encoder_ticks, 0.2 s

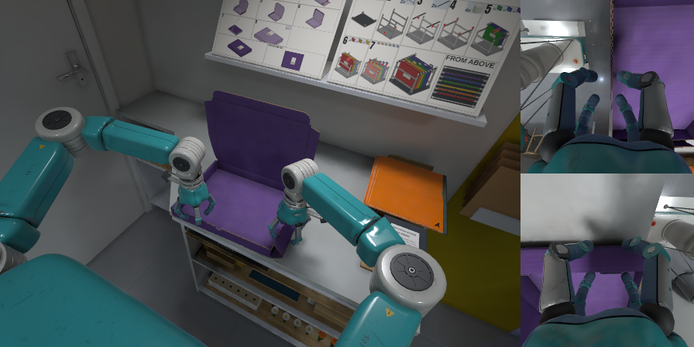R joints 102 44 -81 84 102 -87 -76, 529 -127 60, -1 0 -100, -73 69 1, 63, tips 0 -35 123, 36 0 123, 0 42 124, -36 0 124. L joints 105 51 -82 106 105 -85 -58, 442 128 76, -1 1 -100, 69 72 0, 40, tips 0 27 123, 27 0 123, 0 -26 123, -27 0 123. Torso joints 270. Base. Camera 78 -230 678, 68 31 -67, 46 -89 6
3205,2545,1127,2999,3209,1061,1182,63,0,-35,123,36,0,123,0,42,124,-36,0,124,3247,2633,1118,3255,3246,1087,1386,40,0,27,123,27,0,123,0,-26,123,-27,0,123,270,0,0,2048

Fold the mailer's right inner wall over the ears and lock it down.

3205,2545,1127,2999,3209,1061,1182,56,0,-34,124,35,0,123,0,35,123,-34,0,123,3247,2633,1118,3255,3246,1087,1386,40,0,27,123,27,0,123,0,-26,123,-28,0,123,270,0,0,2048
